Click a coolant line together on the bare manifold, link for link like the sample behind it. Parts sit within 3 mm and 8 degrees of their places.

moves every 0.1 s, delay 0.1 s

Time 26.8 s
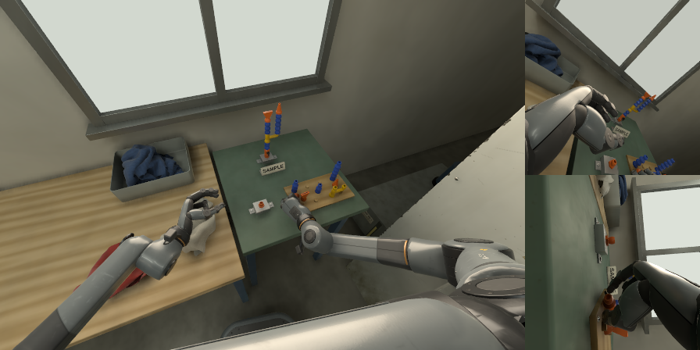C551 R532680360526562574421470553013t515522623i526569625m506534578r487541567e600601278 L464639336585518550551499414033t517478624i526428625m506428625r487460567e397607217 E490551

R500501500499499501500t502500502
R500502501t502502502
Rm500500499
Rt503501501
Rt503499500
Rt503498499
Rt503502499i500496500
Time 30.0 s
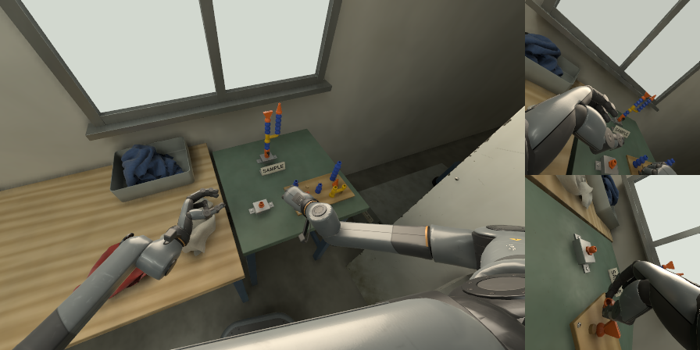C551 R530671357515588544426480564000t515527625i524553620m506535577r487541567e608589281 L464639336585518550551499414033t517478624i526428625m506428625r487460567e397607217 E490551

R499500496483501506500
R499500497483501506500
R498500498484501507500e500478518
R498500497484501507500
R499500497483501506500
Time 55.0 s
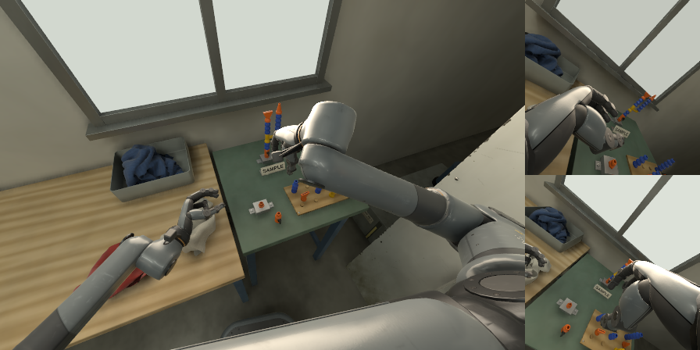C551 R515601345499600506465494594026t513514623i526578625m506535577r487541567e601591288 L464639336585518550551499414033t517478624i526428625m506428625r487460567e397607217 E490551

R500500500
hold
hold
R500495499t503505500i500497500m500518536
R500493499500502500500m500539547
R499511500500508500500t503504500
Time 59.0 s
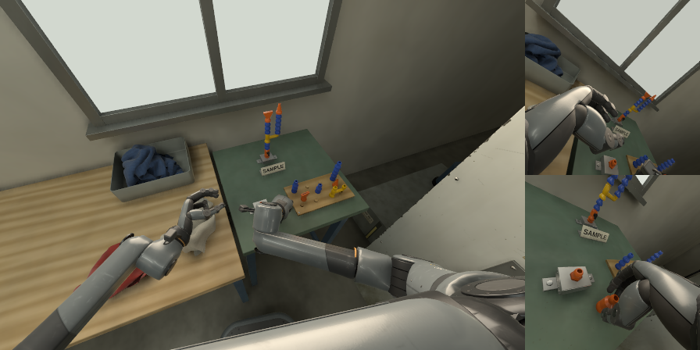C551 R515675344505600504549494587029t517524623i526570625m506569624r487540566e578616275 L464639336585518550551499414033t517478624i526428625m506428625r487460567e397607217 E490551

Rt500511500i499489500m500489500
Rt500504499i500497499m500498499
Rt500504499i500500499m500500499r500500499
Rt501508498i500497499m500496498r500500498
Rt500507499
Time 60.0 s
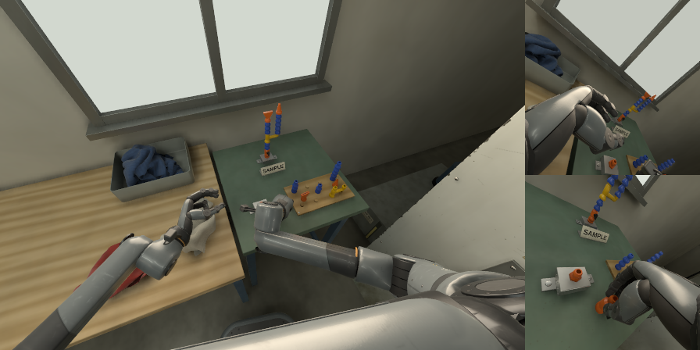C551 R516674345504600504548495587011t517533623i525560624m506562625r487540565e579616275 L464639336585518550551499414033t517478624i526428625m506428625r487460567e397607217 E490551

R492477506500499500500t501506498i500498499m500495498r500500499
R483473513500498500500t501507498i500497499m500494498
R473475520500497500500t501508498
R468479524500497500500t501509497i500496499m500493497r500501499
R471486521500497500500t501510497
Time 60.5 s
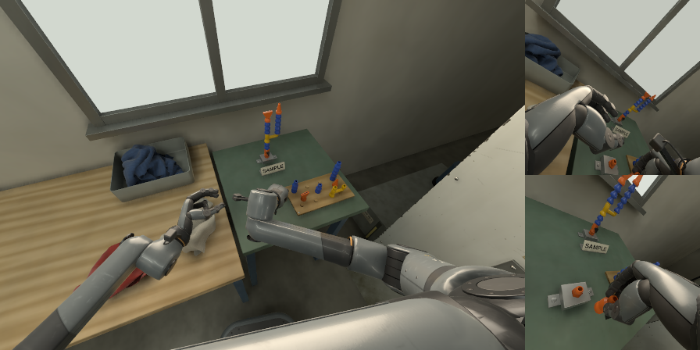C551 R507662351504600504546495589010t517533623i525559624m506561625r487540564e571614284 L464639336585518550551499414033t517478624i526428625m506428625r487460567e397607217 E490551

R479493516500497500500t501511497i500495499m500492497
R488501509
R495506504t501513496i500494498m500491496r500500499
R499505501501500500500t501514496i500493498m500490496
R500502500t501515495m500489495
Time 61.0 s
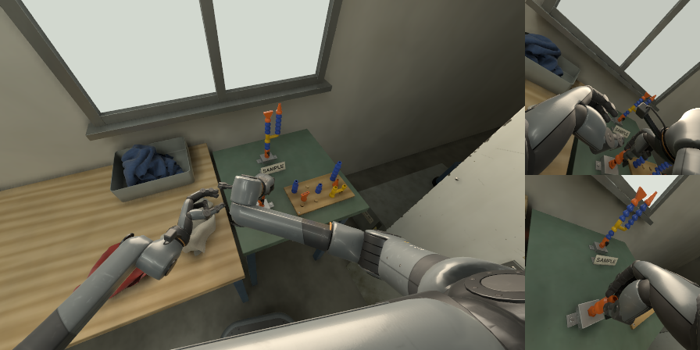C551 R499661357504600504543495590009t517534623i525558624m506561625r487541563e565613287 L464639336585518550551499414033t517478624i526428625m506428625r487460567e397607217 E490551

Rt502516495r500500499
Rt502517494i499492497m500488494
Rt502518494r500500498
Rt502519494m500487494
Rt502520493i499491497r500501498
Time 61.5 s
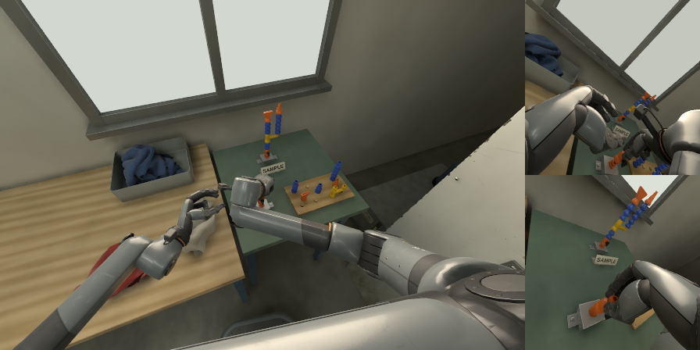C551 R499662357504600504543494590009t517534623i525558624m506561625r487541560e565613287 L464639336585518550551499414033t517478624i526428625m506428625r487460567e397607217 E490551

Rt502521492m500486493r500501498
Ri499490496m500485492
Rt503522491r500501498
R500500500500499499500t503520492
R499502500500495496500t503519493i499491497m500486493e501496505
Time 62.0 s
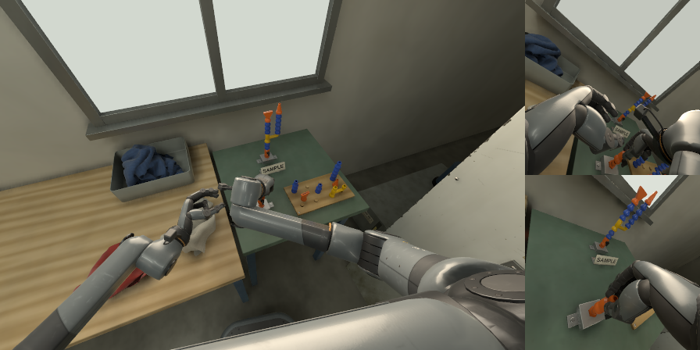C551 R499662357505600504542494590008t517535623i525559624m506561626r486543558e565613287 L464639336585518550551499414033t517478624i526428625m506428625r487460567e397607217 E490551

R498504499500492494500r500500499
R499507499500494495500
R500509500
R500509500t502518494
R501508499
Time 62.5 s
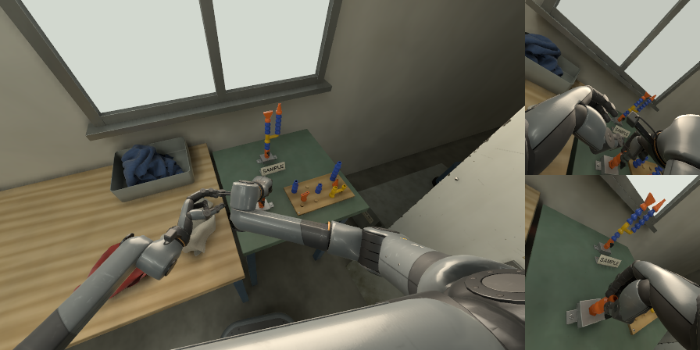C551 R499665357511599505534491593008t517535623i525559625m506561626r486543557e565613289 L464639336585518550551499414033t517478624i526428625m506428625r487460567e397607217 E490551

R501511498498500500500t502517494i499492497
R502514499
R502517499497500499500t502516494
R503518498t502518493i499490496m500488494
Rt502513496i499493498m500490496
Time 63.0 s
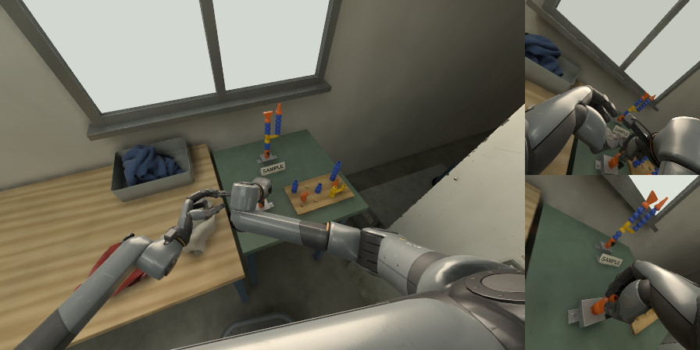C550 R499667358512599504534492594008t517536622i525559624m506562626r486543557e564613289 L464639336585518550551500414033t517478624i526428625m506428625r487460567e397607218 E490551

R503514499498501500500t502511497m500491496r500499501
Rt501506499i500496499m500494498r500499503
Rt501504499i500497499r500499504
R504513499r500499504
R503509499
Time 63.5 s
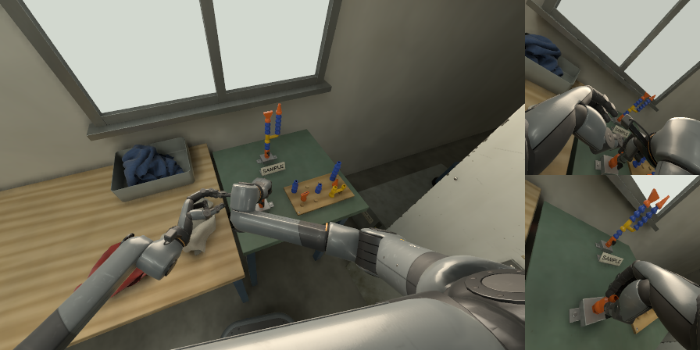C550 R499667358511599504535492593009t517535623i525559624m506562626r487541561e564613289 L464639336585518550551500414033t517478624i526428625m506428625r487460567e397607218 E490551

R502505499499500500500m500495498r500499502
R501500500501500500500
R501497500r500500501
R501497500501500500500t501506499m500494497
R500497500t501507498i500496499
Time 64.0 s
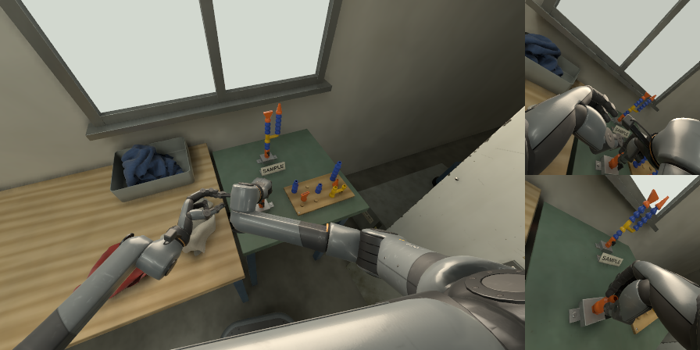C551 R499667357511599505535491593010t517534623i525559624m506561625r487541563e564613288 L464639336585518550551499414033t517478624i526428625m506428625r487460567e397607217 E490551

Rt501509498
Rt501510497i500495498m500494497r500500499
Rt501511497m500493497
Rt501512496i500495498
Rt501513496i500494498m500493497r500501499
Rt501514495m500492496
Rt501511496i500495498m500494497
R500499500t500504499i500499499m500498499r500499500
R500500500t500499500i500501500m500501500r500499501e502498503
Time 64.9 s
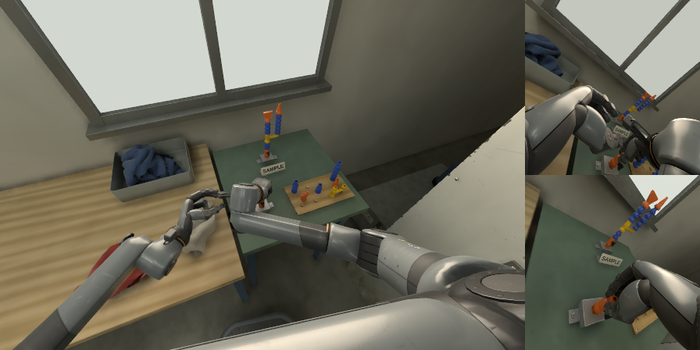C551 R499667357511599505535491593009t517534623i525558624m506561625r487541561e564613288 L464639336585518550551499414033t517478624i526428625m506428625r487460567e397607217 E490551

Rt500499500i500502500m500502500
Rt500498500i500502500m500502500
Rt500497500i500502500m500503500
Rt500494500i501506500m500506500
Rt500488500i501512500m500510499r500500502
R501499499t500489500i501512500m500510499r500500504
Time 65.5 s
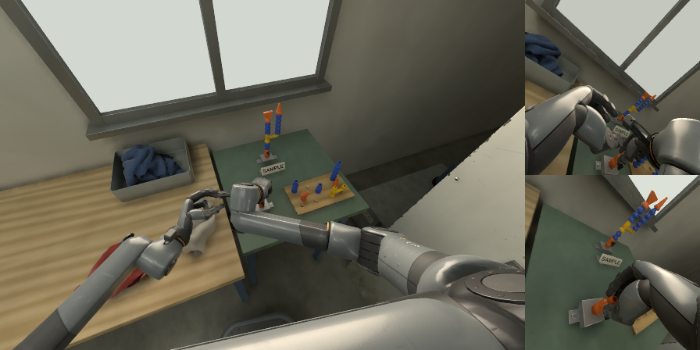C551 R499666357511599506535491593023t516527623i525566624m506568625r487541562e564612289 L464639336585518550551499414033t517478624i526428625m506428625r487460567e397607217 E490551

R501492499
R503484501500499500500i500504500m500503500
R514482504499496500500r500500501
R528485508499492501500
R542492512499488502500
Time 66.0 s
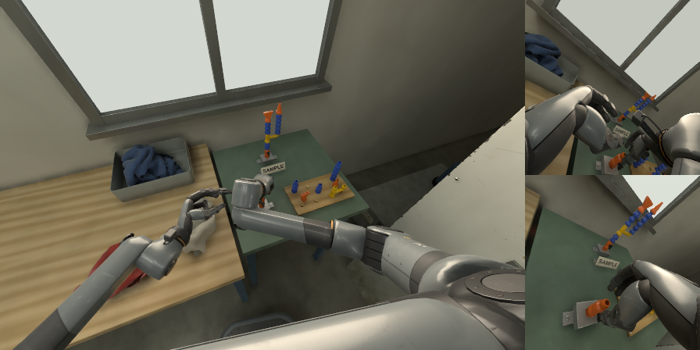C551 R505659359510599506529492595039t516519623i526574624m506575624r487541566e573611289 L464639336585518550551499414033t517478624i526428625m506428625r487460567e397607217 E490551

R551499514499486502500e553482491
R554502515500485501500e553476490
R553502515500485501500e549474488
R552502515499485502500e544472487
R552501516499485502500e539470488
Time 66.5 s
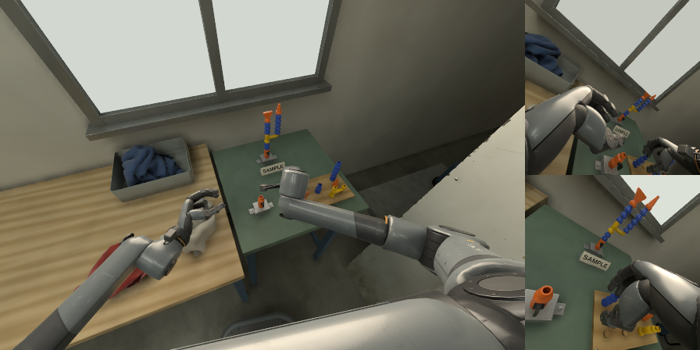C551 R533660367506600507501493600039t516519623i526574624m506575624r487541566e599598283 L464639336585518550551499414033t517478624i526428625m506428625r487460567e397607217 E490551

R553502516499485502500e533468490
R552503515499485502500e528468492
R545503513500487501500e520472496
R535505510500490501500
R520508506500494501500
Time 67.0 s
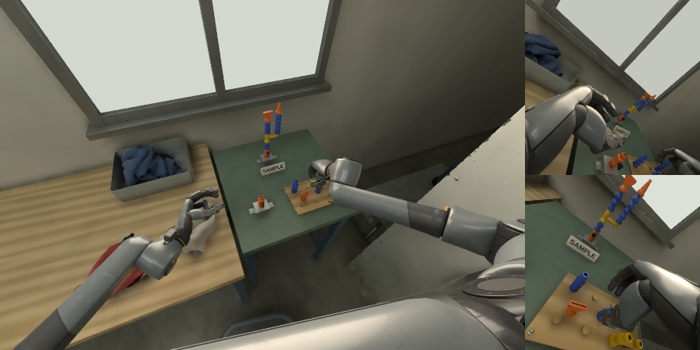C551 R558661375502600507476494597039t516519623i526574624m506575624r487541566e612583280 L464639336585518550551499414033t517478624i526428625m506428625r487460567e397607217 E490551

R509510503
R502507501
hold
hold
R500500499
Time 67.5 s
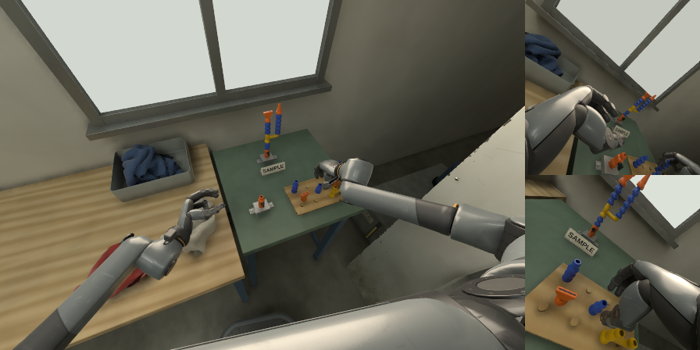C551 R560664376501600507474494596039t516519623i526574624m506575624r487541566e612583280 L464639336585518550551499414033t517478624i526428625m506428625r487460567e397607217 E490551

hold
hold
hold
R499506502t500505500i500496500m500496500
R498511503
R498515502m500496500
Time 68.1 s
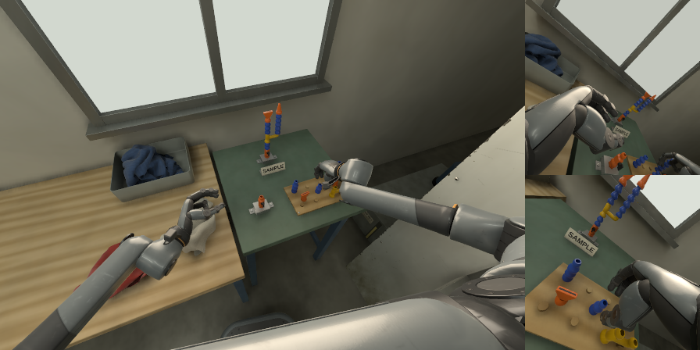C551 R560666376501600507474494596033t516522623i526572624m506572624r487541566e611585280 L464639336585518550551499414033t517478624i526428625m506428625r487460567e397607217 E490551

R500516502t501503500i500499500
R501516500t502514497i500494499m500494498r500500498
R500513500t500502500i500500501m500499500r500500501
R500507500t501511497i500495499m500494498r500500499
Rt499493502i500502501m500502502r500500501
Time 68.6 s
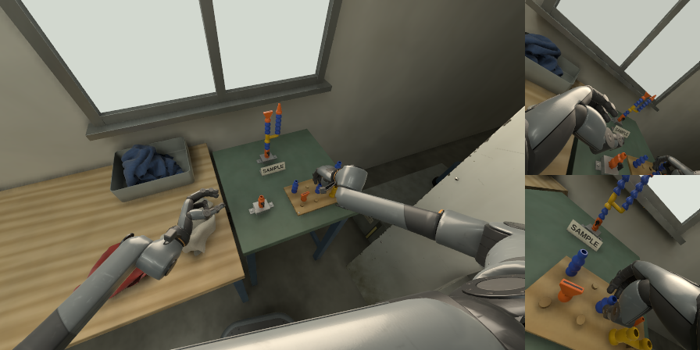C551 R560674377501600507474494596021t517530622i525569624m506568623r487540566e608590280 L464639336585518550551499414033t517478624i526428625m506428625r487460567e397607217 E490551

Rm500502501r500500501
hold
R500500500
hold
hold
hold
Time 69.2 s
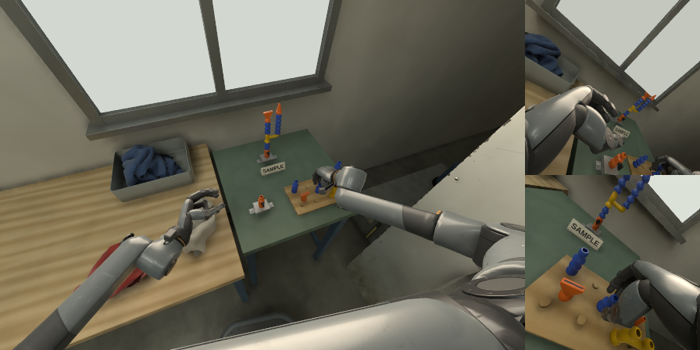C551 R560674377501600507474494596028t517525624i526569625m506569625r487540567e608590280 L464639336585518550551499414033t517478624i526428625m506428625r487460567e397607217 E490551

R500500500500500501500t500507500i499494500m500494500
R500500501501500501500i499489500m500489500
Ri499494500m500489500
Rt500506500i499493500m500495500
Rt500502499i500498499m500500499
Rt502515495i499492497m500494497r500500498
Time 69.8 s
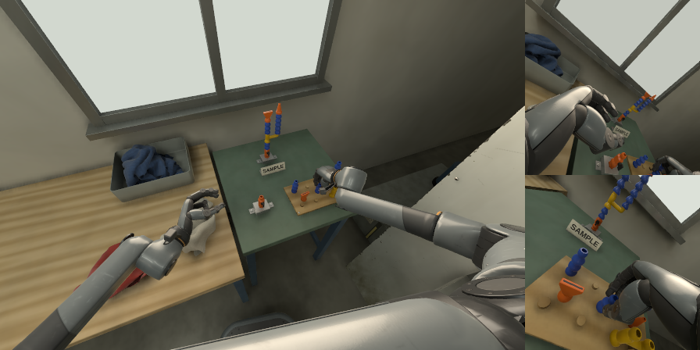C551 R560674377500600508475493596012t517531624i525560625m506561625r487540567e608590280 L464639336585518550551499414033t517478624i526428625m506428625r487460567e397607217 E490551

Rt503525490i499487495m500488494r500500497
hold
Rm500487494r500500497
R500499500m500486493r500500497
R500492500t503520492m500487493
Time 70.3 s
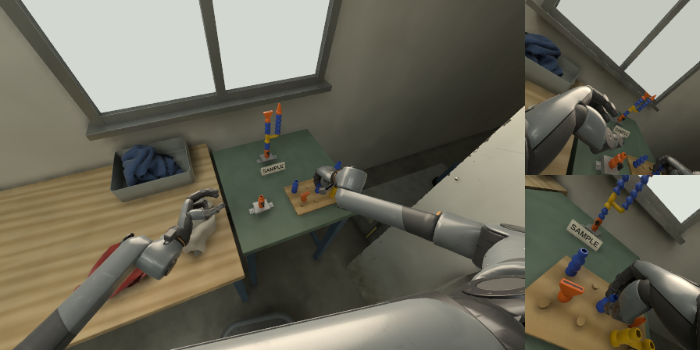C551 R560674377500600508475493596008t517535623i525558624m506561625r487541563e608590280 L464639336585518550551499414033t517478624i526428625m506428625r487460567e397607217 E490551

R499483500t503519493i499490496r500500497
R494474498t502518494m500488494
R486470495t502517494r500500497
R473474491t502516494i499491497r500501497
R461481488499500500500i499492497m500489494e496502505
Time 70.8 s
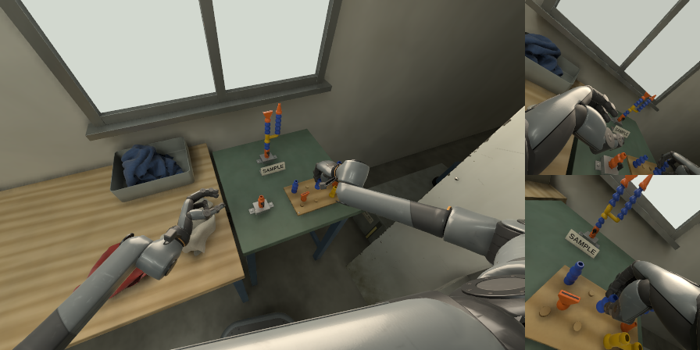C551 R553661375500600508475493596008t516535623i525558624m506560625r487541559e611585280 L464639336585518550551499414033t517478624i526428625m506428625r487460567e397607217 E490551

R454486486t502515494e491508507
R453488485t502518494i499491497m500488494r500501499e488511508
R452489484t503521492i499489496m500486493e485514509
R452489484t504526489i499487495m500484492r500501499e482515510
R453488484e480515512
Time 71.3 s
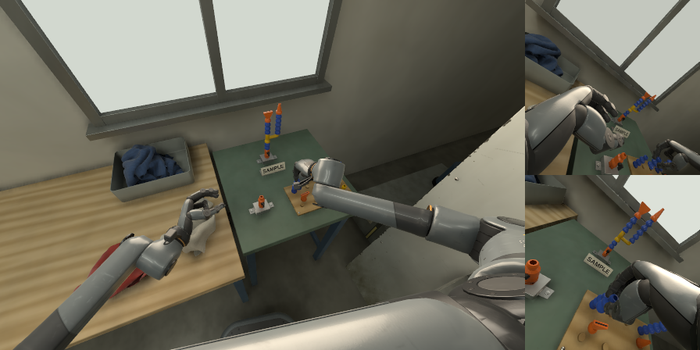C551 R531655367500600507475494597008t517535623i525558624m506560625r487542557e604592284 L464639336585518550551499414033t517478624i526428625m506428625r487460567e397607217 E490551

R453488485499500500500i499486494m500483491
R452489485t503522491i499487495m500485492
R454489485t503520493i499488496
R462492487t502517495i499490497m500487494
R472497491t502518494m500486493
